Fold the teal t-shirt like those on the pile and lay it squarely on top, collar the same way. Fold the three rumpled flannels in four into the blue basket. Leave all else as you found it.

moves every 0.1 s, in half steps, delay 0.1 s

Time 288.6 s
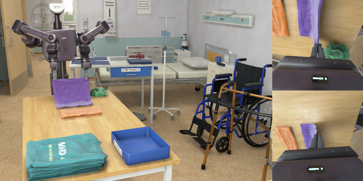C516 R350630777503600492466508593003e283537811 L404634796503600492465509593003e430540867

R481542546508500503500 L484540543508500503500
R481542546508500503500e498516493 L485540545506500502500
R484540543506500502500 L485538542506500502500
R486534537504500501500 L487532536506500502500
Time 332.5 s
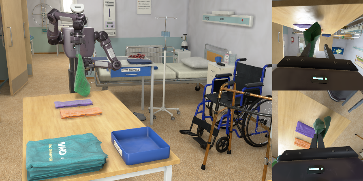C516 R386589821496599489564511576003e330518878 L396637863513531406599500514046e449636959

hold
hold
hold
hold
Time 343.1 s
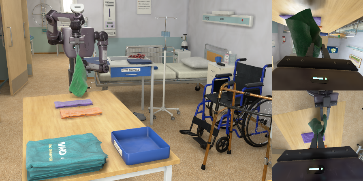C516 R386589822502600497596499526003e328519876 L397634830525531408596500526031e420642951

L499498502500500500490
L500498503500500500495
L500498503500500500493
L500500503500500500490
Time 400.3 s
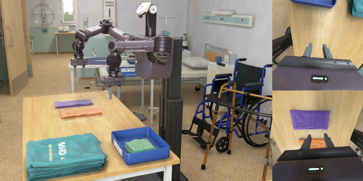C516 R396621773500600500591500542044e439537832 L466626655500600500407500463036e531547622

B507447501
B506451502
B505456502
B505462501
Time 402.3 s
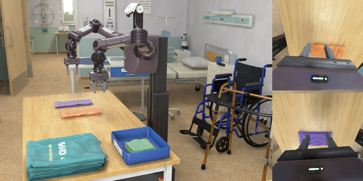C516 R378627800500600500591500541062e415538862 L440631697501600500407500463056e501541662

R514536447500504500500 L447530542500502503500
R512538449499506502500 L448530541500502503500
R514540450499506502500 L448532541500502500500
R513542451500506500500 L446536539500504500500
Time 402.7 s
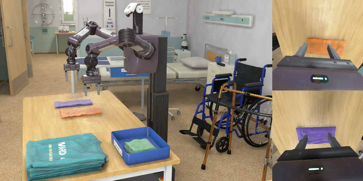C516 R380635788500600500593500537070e410541852 L427638706500600500406500465070e485542668

R509548453500506500500 L449542536
R508554458498506499500e485528450 L454548533499504502500
R508560463 L461554530
R508564471499502502500 L466558524
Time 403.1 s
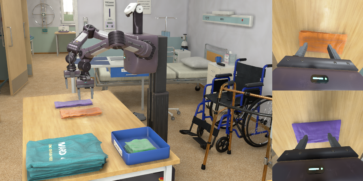C516 R382647778501600500594499533070e407547842 L415648715501600500406500467070e470546676

R507570478 L470562522502500501500
R505568481 L475564519
R504556485 L483554512
R503542492 L492542507
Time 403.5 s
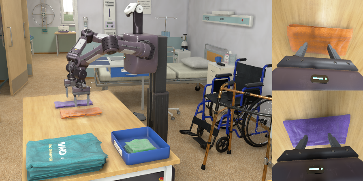C516 R383662772500600500595500532070e404556834 L408662719501600500405501468070e461555683

R502524497 L499524504
R503510500 L502510501
hold
R503500502 L503500500
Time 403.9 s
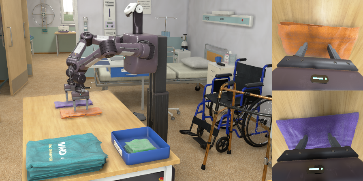C516 R383668771500600500595500532070e404560832 L407668720500600500405500468070e459559684

R502500501
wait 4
L503498500
R500498503
L503498500
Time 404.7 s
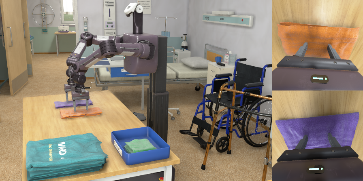C516 R383669771500600500595500532070e404560832 L407668720500600500405500468070e459559684

R502498501
hold
R503502500 L503502500
R503506502 L503506500
R503510502 L502510501
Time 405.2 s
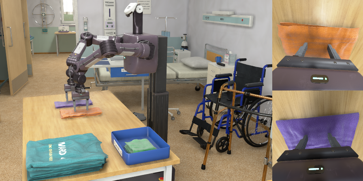C516 R383669771500600500595500532070e404560832 L407669720500600500405500468070e459559684

R502512501e500504490 L502512501
R502512501 L503512502
R502510501 L504512501
R503508500 L503508500
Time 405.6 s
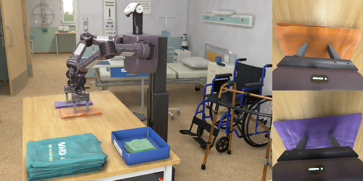C516 R383672771500600500595500532070e404561831 L407671720500600500405500468070e459561684

R503506500
L503504500
hold
hold
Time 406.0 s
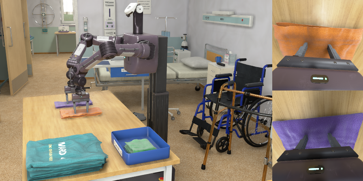C516 R383672771500600500595500532070e404562830 L407672720500600500405500468070e458562685

R502504501500500500490 L503504500500500500490
R502504501500500500490 L503504500500500500490
R503504500500500500490 L503504500500500500490
R503504500500500500490 L503504500500500500490
R502504501500500500490 L503502500500500500490
R502504501500500500490 L503502500500500500490
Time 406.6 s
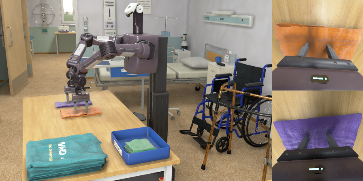C516 R383672771500600500595500532060e404562830 L407672720500600500405500468061e458562684

R502504501500500500490 L503504500498500499490
R502504501500500500490 L503504500498500499490
R503504502500500500490 L503504500500500500490
R503504502500500500490 L503504500500500500490
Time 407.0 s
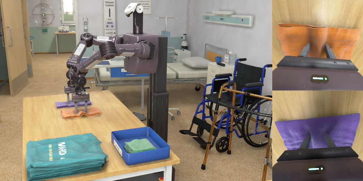C516 R383672771500600500595500532051e404562830 L407672720500600500405500468051e458562685

R502504501500500500490 L503504500500500500490
L504502501500500500490
R502504501500500500490 L504502501500500500490
R502504501500500500490 L502504501500500500490
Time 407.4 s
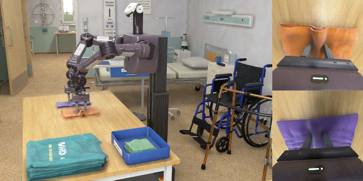C516 R383672771500600500595500532041e404562830 L407672720500600500405500468042e458562684

R503504502500500500490
R503504502500500500490 L503504500500500500490
R502504501500500500490 L503504500501500498490
R502506501500500500490 L504504501501500498490e495500506
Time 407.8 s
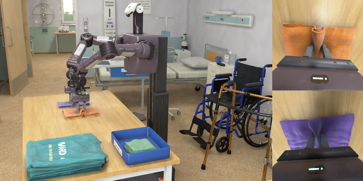C516 R383672771500600500595500533022e404562830 L407672720499600500405499468024e458562684

R502506501500500500493 L504504501498500499490
R502504501500500500493 L503504502498500499492
R503504502500500500494 L502504501500500500492
R502506501500500500494 L503504500500500500495
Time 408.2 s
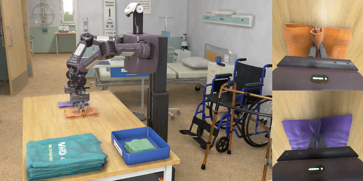C516 R383672771500600500595500533011e404562830 L407672720500600500405500468011e458561685

R502504501500500500495 L504504501500500500495
L504506501500500500495
hold
hold
hold
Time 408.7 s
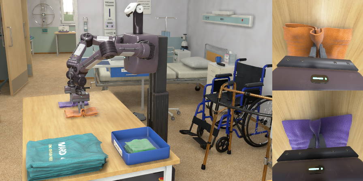C516 R383672771500600500594500533010e404562830 L407672720499600500405499468010e458561685

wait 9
R502492501 L504492501
R502478501 L504478501
R502458501 L502458501
R503442502 L502442501
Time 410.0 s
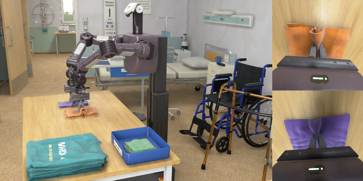C516 R383669771500600500595500533010e404561831 L407669720500600500405500468009e459560684

R505438504 L503436502
R504438501 L504438501e509464502
R503440500500494500500e508462499 L504440498501506498500
R504440501500488500500e508464499 L505442497501510498500
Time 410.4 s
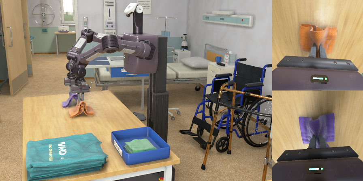C516 R383656771500600500594501533010e405554835 L407655720500600500405500468009e462552683

R508440499500486500500e509468502 L507440495500512500500
R513442500500486500500 L511442493498512499500
R513440500500486500500 L513442493500512500500
R513442500500486500500 L515444491500514500500
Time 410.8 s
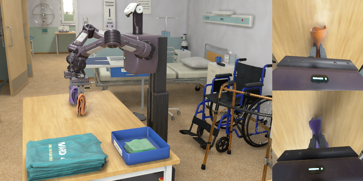C516 R385643771500600500590501543010e407546836 L408643718500600500403500477009e466544682

R515454497500478500500 L514452488500522500500
R515464494500470500500 L515462487500528500500
R516468492501468498500 L519468482500532500500
R519466489500468500500 L523468477500534500500
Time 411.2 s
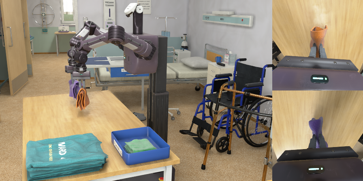C516 R387633770500600499582500558010e409540838 L411633716500600500400500494009e471539679

R524468486500466500500 L528468474500534500500
R525468484500466500500e512474481 L531468471500532500500
R526470483500468500500 L532468469500532500500
R526472483500468500500 L532472469498532499500
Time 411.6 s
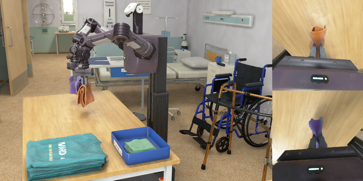C516 R392626766500600500565500576010e412534836 L417626709500600500402500519009e479535676

R526476483500466500500 L532476469498532499500e533484490
R525478481500466500500 L531478471500532500500e535486492
R525482481500468500500 L528484474500534500500
R524486483500468500500 L527488475500534500500
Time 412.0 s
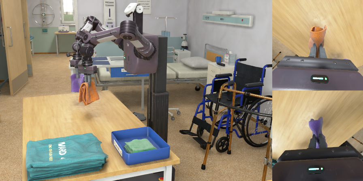C516 R397621762500600500544500590010e414530833 L424621702500600500409500542009e488531672

R522492484500466500500 L524490479500532500500
R522494484500466500500 L523492477498530499500
R521494483499468502500 L522492479498530499500
R521492483497468500500 L522492482500532500500
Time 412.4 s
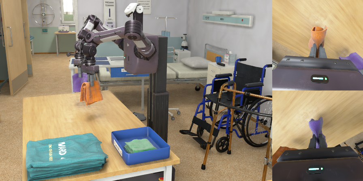C516 R402619758500600500521500598010e416528829 L429619697500600500422500563009e495531670

R522494482498468499500 L522494482500532500500
R522494482500466500500 L522494482500532500500
R522494482500466500500e513488474 L522494482500532500500e520496498
R522496482500468500500 L521496483500530500500
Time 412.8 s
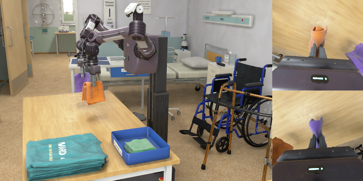C516 R406618753500600500496500600010e418526825 L433618692500600500439500579009e501532667

R522496482500468500500 L521496483498530499500
R520498480498468499500 L521496483498530499500
R515498484498474499500 L517496488500526500500
R513498490499480502500 L511498493500520500500
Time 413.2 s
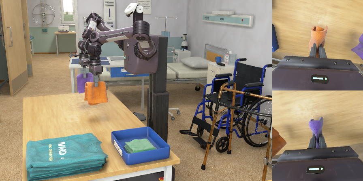C516 R411618748501600500473500596010e420524821 L437618688500600500458500591009e506532666

R509498495499488502500 L508498496500512500500
R506498499500494500500 L506498499499506502500
hold
R500498503500498500500 L500498503
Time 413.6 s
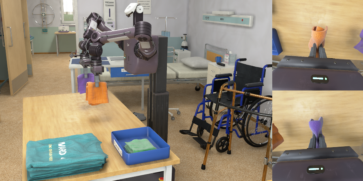C516 R412618746500600500466500594010e421524819 L439618686500600500465500594009e508532665

hold
hold
hold
hold
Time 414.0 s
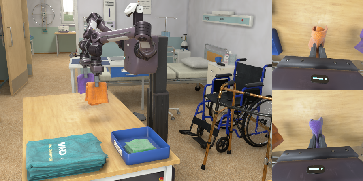C516 R412618746500600500465500594010e421524819 L438618686500600500465500594009e508532665

R502500504 L502498504
R502500507
hold
L502498504
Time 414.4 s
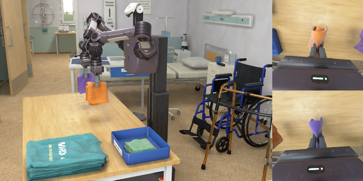C516 R412618747500600500465500594010e421524819 L438618686500600500465500594009e508532665

R502498501 L502498504
hold
hold
hold
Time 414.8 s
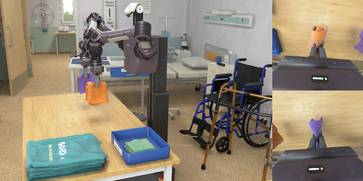C516 R412618747500600500465500594010e421524819 L438618687500600500465500594009e508532665

hold
hold
hold
hold
